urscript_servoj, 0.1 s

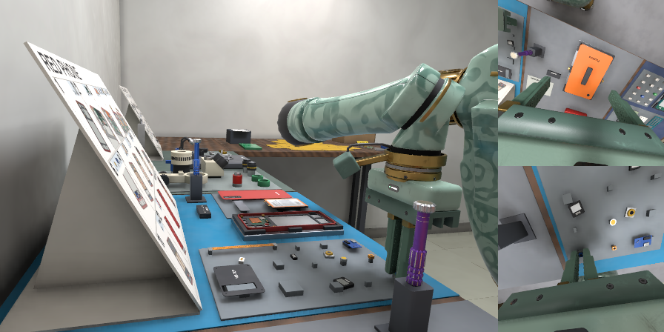R joints 96 20 -81 114 -142 123 57, 451 -36 21, 0 0 -100, -13 -99 0, 10. L joints 138 44 -95 97 159 -128 101, 535 224 234, 0 0 -100, 0 100 0, 110. Torso joints 142. Base. Camera 807 268 221, -40 -90 -18, -91 40 5
servoj([1.6817, 0.3482, -1.4124, 1.9898, -2.4743, 2.1490, 0.9979]) # right
rq_move(232) # right
servoj([2.4146, 0.7661, -1.6565, 1.6965, 2.7753, -2.2420, 1.7630]) # left
rq_move(0) # left
set_torso([0.142])
set_base([0.000, 0.000, 0.0000])

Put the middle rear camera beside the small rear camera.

servoj([1.7028, 0.3526, -1.4009, 1.9944, -2.4562, 2.1628, 0.9916]) # right
rq_move(237) # right
set_base([0.000, 0.000, -0.0002])
